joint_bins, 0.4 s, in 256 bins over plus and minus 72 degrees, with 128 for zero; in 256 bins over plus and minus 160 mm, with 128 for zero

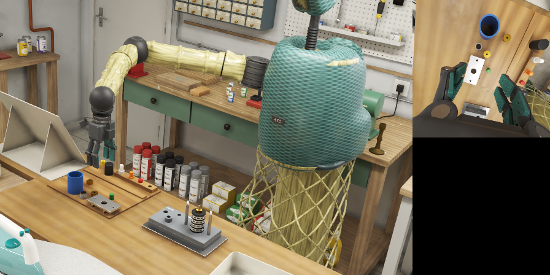R joints 99 53 76 94 -85 -83 -58, 799 -334 182, 0 0 -100, -99 -14 0, 70. Torso joints 694. Camera 1878 1053 1042, -70 -59 -39, -67 74 9

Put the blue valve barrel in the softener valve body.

125 133 128 116 128 130 110 159 131
